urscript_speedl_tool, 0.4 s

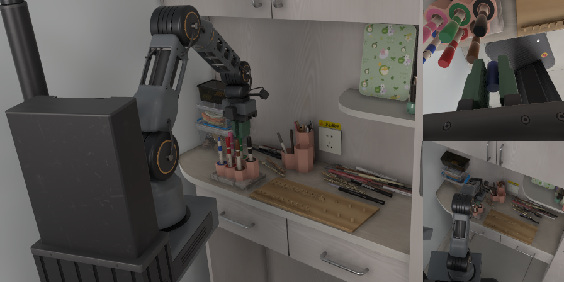R 28 587 1486, 1 100 0, 71 -1 -70, 15. Base. Camera 776, -4 38 92, 99 11 0

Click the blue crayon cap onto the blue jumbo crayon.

speedl(in_tool([0.006, -0.204, 0.015, 0.00, 0.00, 0.00]), a=5)
rq_move(255)
set_base([0.000, 0.000, 0.000])
